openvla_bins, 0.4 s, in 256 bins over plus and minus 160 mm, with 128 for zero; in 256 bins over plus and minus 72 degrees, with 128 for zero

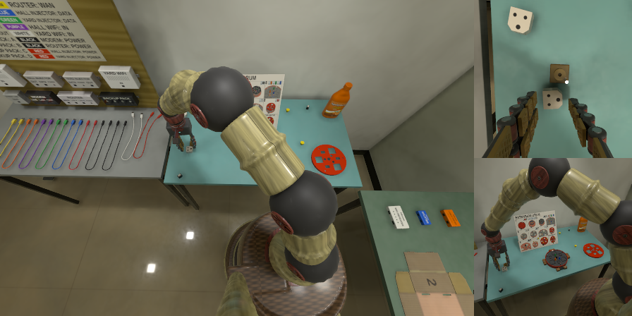R -237 -61 934, 0 45 89, 100 -6 3, 46. Base. Camera 859, 0 -45 -89

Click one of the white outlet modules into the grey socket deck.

128 128 129 128 128 129 88 128 128 128
